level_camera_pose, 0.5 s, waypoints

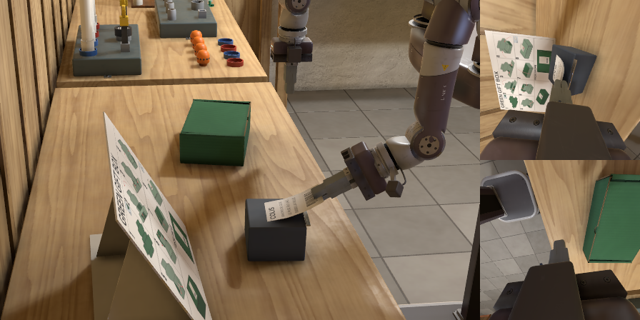R 135 604 1755, 0 100 0, -99 0 -13, 0. L 166 652 1275, -86 51 -4, 51 86 2, 0. Base. Camera 1568, 1 42 91, 100 -2 0
R534651689500600500401500487000 L541663569414551496551586502000 B500500500

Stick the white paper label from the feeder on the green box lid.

L544649583414551495551586503000
